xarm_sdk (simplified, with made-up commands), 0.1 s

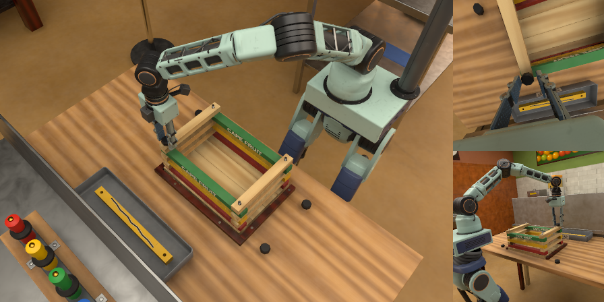R 526 -298 179, 0 1 -100, 2 100 1, 41. Base. Camera 940 347 1154, -42 -40 -81, -68 73 -1
arm.set_servo_cartesian([526.0, -297.7, 179.0, 179.7, -0.1, 178.9])
arm.set_gripper_position(251)
base.move(0.0, 0.0, 0.0)

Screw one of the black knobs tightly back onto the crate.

arm.set_servo_cartesian([526.0, -298.0, 178.7, 179.6, 0.2, 207.0])
base.move(-0.1, 0.0, 0.0)
